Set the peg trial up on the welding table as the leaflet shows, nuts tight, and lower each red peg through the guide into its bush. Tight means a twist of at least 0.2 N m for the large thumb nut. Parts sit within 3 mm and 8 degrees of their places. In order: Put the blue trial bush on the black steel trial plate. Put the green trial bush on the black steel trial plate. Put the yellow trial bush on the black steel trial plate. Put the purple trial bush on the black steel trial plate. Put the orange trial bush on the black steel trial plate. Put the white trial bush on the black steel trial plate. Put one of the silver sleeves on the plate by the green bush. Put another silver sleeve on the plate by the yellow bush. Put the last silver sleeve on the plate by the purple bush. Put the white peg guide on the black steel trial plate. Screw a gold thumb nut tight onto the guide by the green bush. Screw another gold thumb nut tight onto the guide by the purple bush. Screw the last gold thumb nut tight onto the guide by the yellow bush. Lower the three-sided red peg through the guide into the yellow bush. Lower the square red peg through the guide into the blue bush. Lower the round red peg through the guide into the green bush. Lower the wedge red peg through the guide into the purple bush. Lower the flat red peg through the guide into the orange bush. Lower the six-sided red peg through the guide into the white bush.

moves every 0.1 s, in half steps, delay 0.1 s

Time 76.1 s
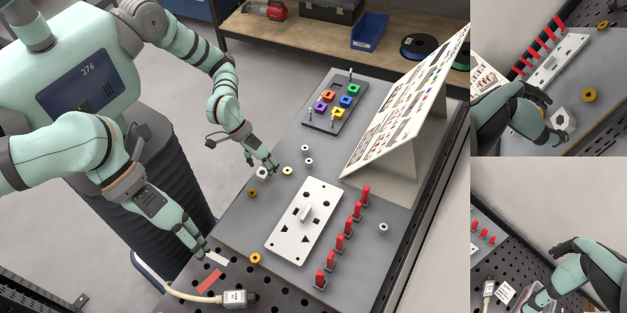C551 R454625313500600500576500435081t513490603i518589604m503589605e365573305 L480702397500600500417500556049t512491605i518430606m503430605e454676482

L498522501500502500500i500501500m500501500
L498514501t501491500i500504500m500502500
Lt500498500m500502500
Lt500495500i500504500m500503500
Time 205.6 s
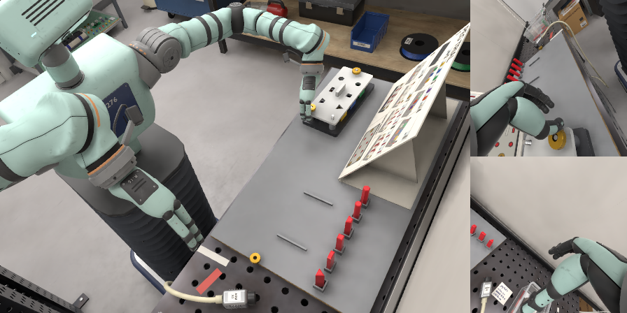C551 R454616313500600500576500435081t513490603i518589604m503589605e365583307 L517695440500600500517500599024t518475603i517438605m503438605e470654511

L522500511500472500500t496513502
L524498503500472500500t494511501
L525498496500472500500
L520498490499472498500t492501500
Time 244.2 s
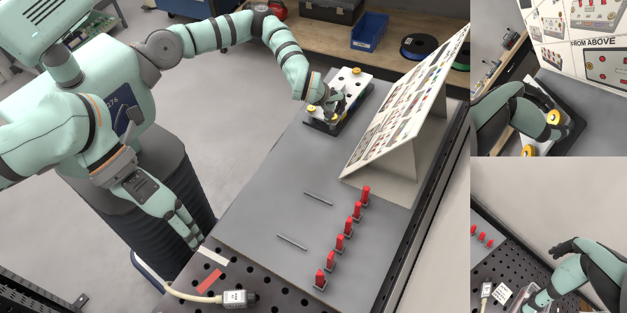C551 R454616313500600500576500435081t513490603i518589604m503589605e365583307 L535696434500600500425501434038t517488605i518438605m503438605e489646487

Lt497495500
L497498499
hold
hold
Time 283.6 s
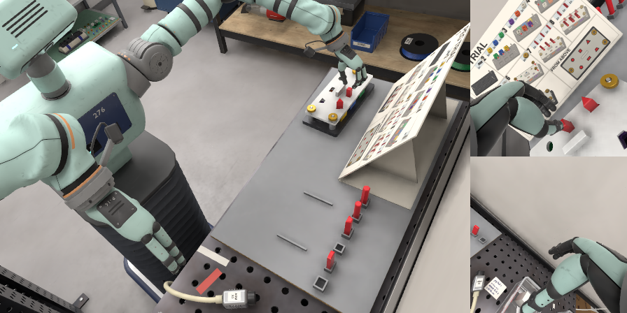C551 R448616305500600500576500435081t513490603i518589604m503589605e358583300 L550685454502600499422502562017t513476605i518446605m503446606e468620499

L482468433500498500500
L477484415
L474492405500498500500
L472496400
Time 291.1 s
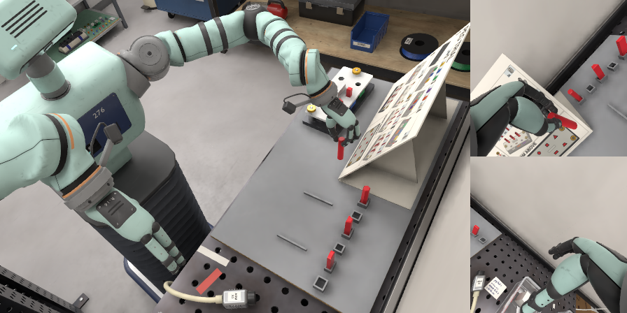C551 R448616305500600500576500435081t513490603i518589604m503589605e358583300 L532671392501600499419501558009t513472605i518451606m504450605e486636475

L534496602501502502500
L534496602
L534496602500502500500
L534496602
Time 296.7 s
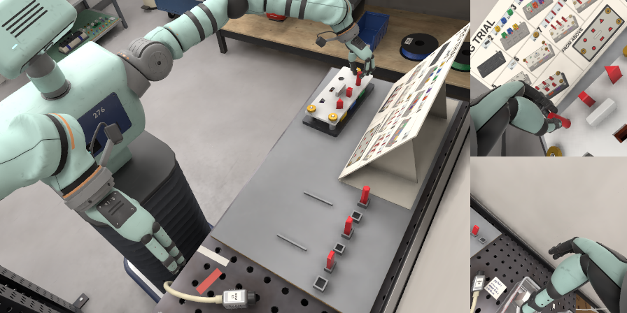C551 R448616305500600500576500435081t513490603i518589604m503589605e358583299 L559689467500600500422500563009t513472605i518451606m504450605e472632497

L497512499
L497512499
L496508500
L496504500
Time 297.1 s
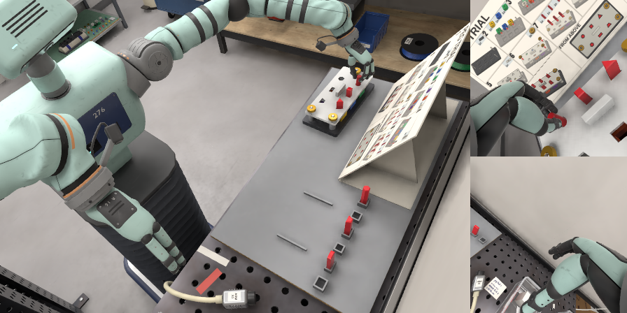C551 R448616305500600500576500435081t513490603i518589604m503589605e358583299 L559693467500600500422500563009t513472605i518451606m504450605e472634497

L497500499
L497498499
hold
hold
Lt501498500i500501500m500501500
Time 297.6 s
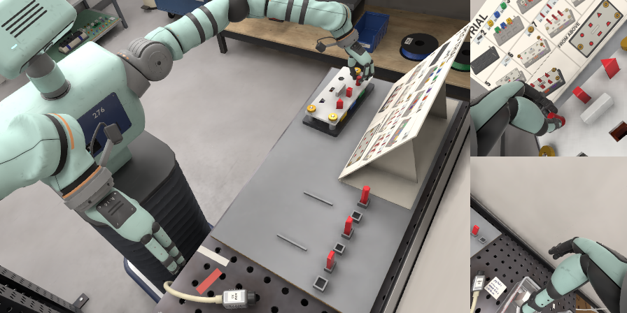C551 R448616305500600500576500435081t513490603i518589604m503589605e358583299 L559694467500600500422500563009t513472605i518451606m504450605e472635497

Lt500499500i500499500m500500501
Lt500501500m500499500
Lt500502500i500498500m500498500
Lt500503500i500498500m500497500
Lt500503500i500497500m500497500
Lt500505500i500493500m500495500
Lt500503500i500494500
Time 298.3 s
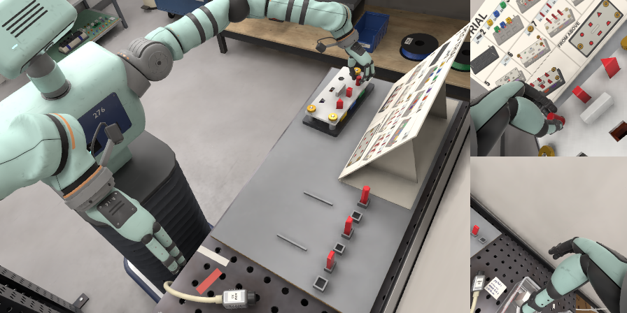C551 R448616305500600500576500435081t513490603i518589604m503589605e358583300 L560694467500600500422500563015t513475605i518449606m504447606e472635497

Li500496500
hold
hold
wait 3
L496490500
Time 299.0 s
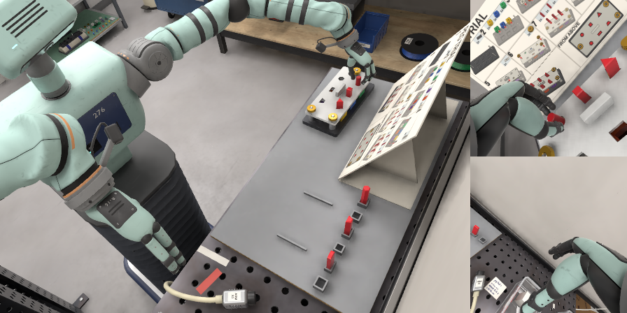C551 R448616305500600500576500435081t513490603i518589604m503589605e358583299 L559694467500600500422500563022t513478605i518443606m503443606e472635497

L496480500
L495468498
L495454494
L491448482
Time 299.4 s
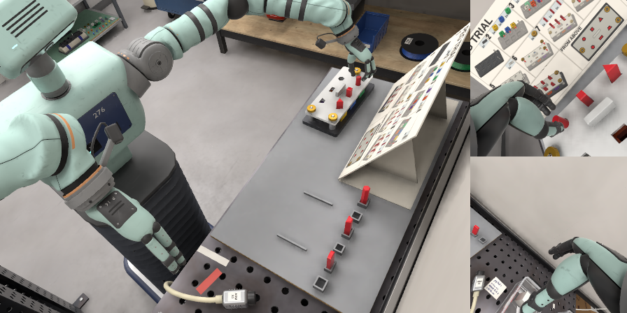C551 R448616305500600500576500435081t513490603i518589604m503589605e358583299 L559689467500600500422500563022t513478605i518443606m503443606e472633497

L485450465
L475460443500498500500
L469476421
L467488409
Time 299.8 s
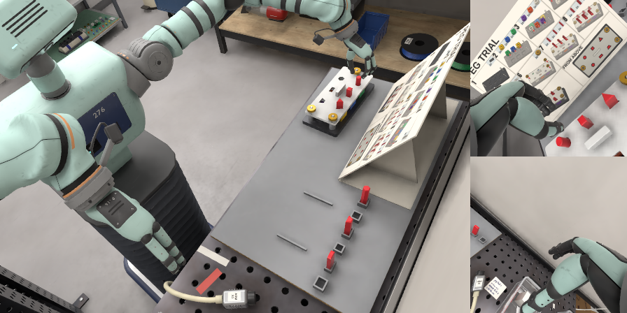C551 R448616305500600500576500435081t513490603i518589604m503589605e358583299 L556680456500600500421500562022t513478605i518443606m503443606e471625497

L465494404
L463496400498498501500
L463496400
L463496400
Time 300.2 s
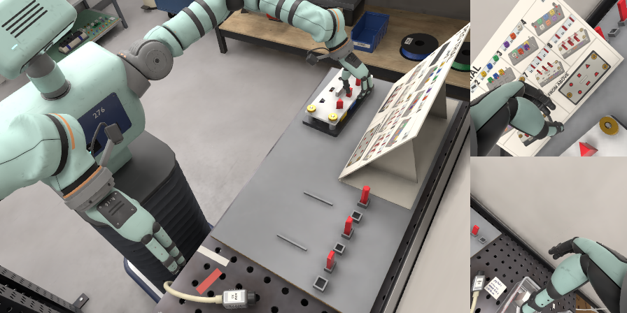C551 R448616305500600500576500435081t513490603i518589604m503589605e358583300 L548680435500600500421500561022t513478605i518443606m503443606e473625495

L463496400e527528469
L463496400500498500500t500502500i500498500m500498500e531530460
L463496400
L464496399
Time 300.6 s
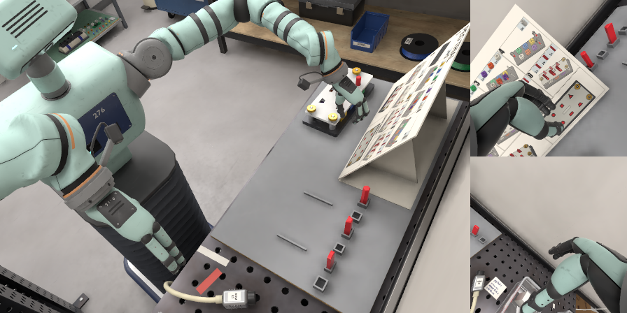C551 R448616305500600500576500435081t513490603i518589604m503589605e358583300 L541680413500600500420500560024t512479605i518442606m503442606e479631488

L464496399
L467498400499498498500
L472500400
L477502397
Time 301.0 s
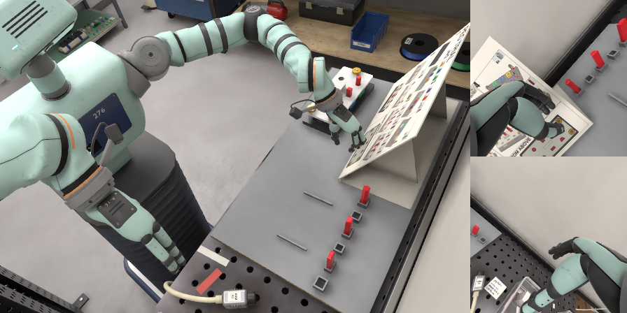C551 R448616305500600500576500435081t513490603i518589604m503589605e358583300 L534680390500600500419500559026t512480605i518441606m503441606e486639475

L481504397500498500500
L485506395
L488508396
L490506404
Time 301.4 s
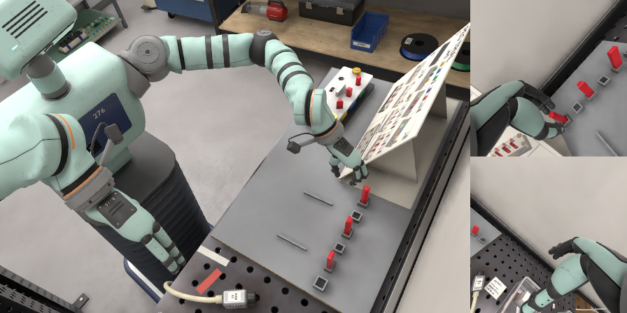C551 R448616305500600500576500435081t513490603i518589604m503589605e358583300 L531682367499600501419499558026t512480605i518441606m503441606e490645454

L491506417
L492504437
L493502461497498499500
L496500479
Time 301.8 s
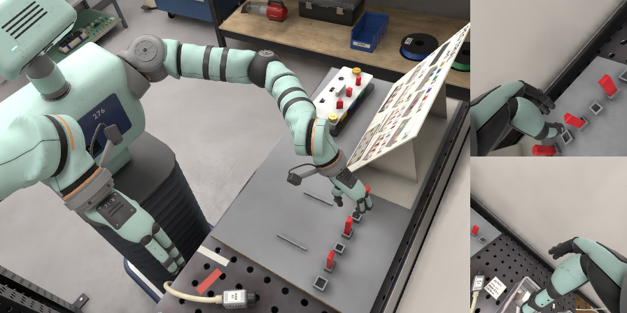C551 R448616305500600500576500435081t513490603i518589604m503589605e358583300 L529683349499600501419499558026t512480605i518441606m503441606e490647436

L499498494499500498500
hold
hold
hold
hold
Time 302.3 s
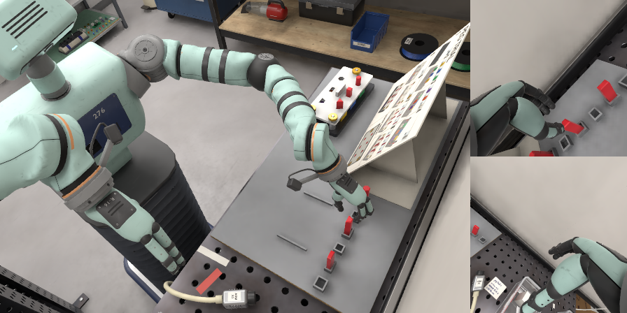C551 R448616305500600500576500435081t513490603i518589604m503589605e358583300 L529684348500600500419500558026t512480605i518441606m503441606e489647433

hold
L499498503
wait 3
L499504503
L499512503
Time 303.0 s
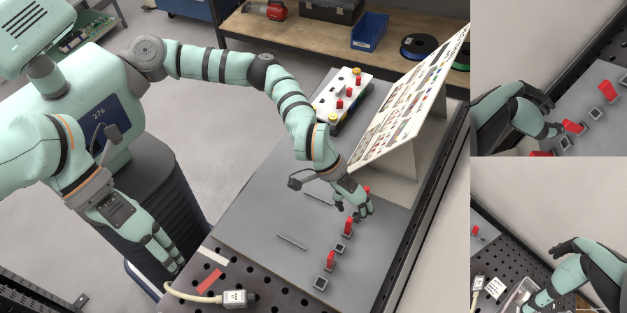C551 R448616305500600500576500435081t513490603i518589604m503589605e358583300 L530684348500600500419500558026t512480605i518441606m503441606e489647433

L499522503
L501530502
L501532502
L498528501t500496500i500504500m500504500
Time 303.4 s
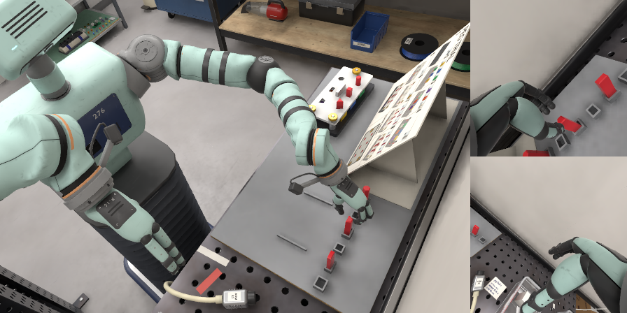C551 R448616305500600500576500435081t513490603i518589604m503589605e358583300 L530689348500600500419500558026t512480605i518441606m503441606e489650433

L496520502t501494499i500504499m500502499
L496512502m500502499
Lt500499500i500502500m500502500
L498498501
